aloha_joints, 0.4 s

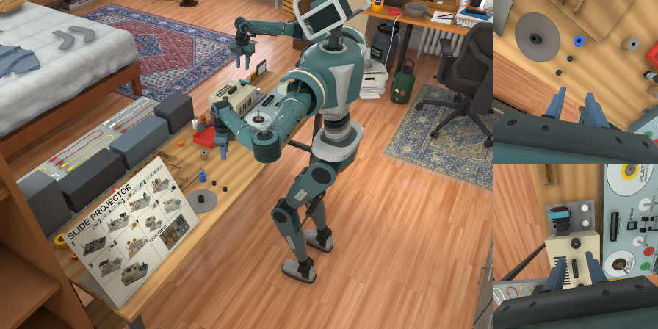R joints 80 29 -71 83 -101 103 134, 525 -146 212, 0 0 -100, -99 -13 0, 37. L joints 91 101 -99 132 85 -84 -126, 274 396 151, -1 -1 -100, 38 -92 0, 37. Torso joints 442. Base. Camera -457 1410 1201, 39 -63 -67, -85 -52 -1
[1.588, 1.758, -1.736, 2.306, 1.477, -1.466, -2.195, 0.34, 1.396, 0.508, -1.233, 1.457, -1.757, 1.799, 2.345, 0.34, 0.442, 0.000, 0.000, 0.000]

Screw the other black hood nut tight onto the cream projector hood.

[1.587, 1.758, -1.738, 2.305, 1.475, -1.463, -2.194, 0.34, 1.464, 0.515, -1.281, 1.448, -1.691, 1.792, 2.352, 0.34, 0.442, 0.000, 0.000, 0.000]
